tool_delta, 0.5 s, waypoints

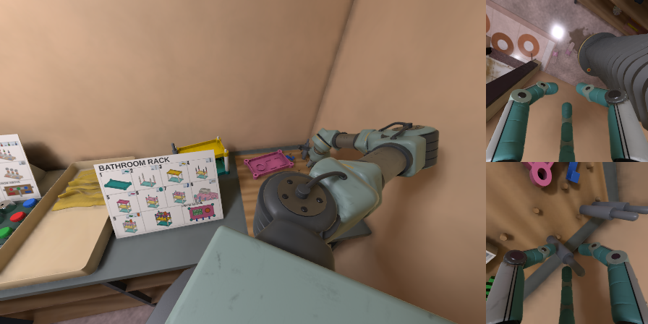R 375 590 647, 25 87 44, 77 -45 46, 42, tips 0 -29 147, 25 15 146, -25 14 147. L -383 318 -273, 0 100 0, 39 0 92, 34, tips 0 25 146, 21 -12 147, -21 -12 147. Base. Head -67 43. Camera 679, 0 68 73, 100 0 0

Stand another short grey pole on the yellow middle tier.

R496493514500500500499t500502500i499499500m502499500 L500500500t500500500i500500500m500500500 B500500500
